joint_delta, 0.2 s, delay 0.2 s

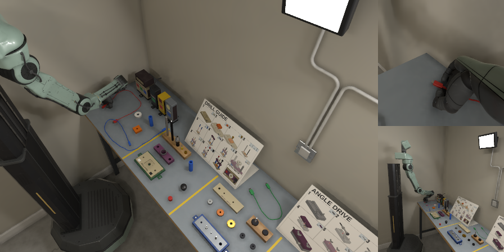R joints -49 20 58 38 -88 -84, 270 418 -3, -17 -17 -97, -69 73 0, 14, tips 23 33 129, 23 80 130, 8 53 89, -14 48 80. Torso joints 825. Base. Camera 510 -985 1379, 15 62 -77, 97 -23 0

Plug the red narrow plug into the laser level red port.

R500500498500501499493t500504500i501495500m500500499r500500499
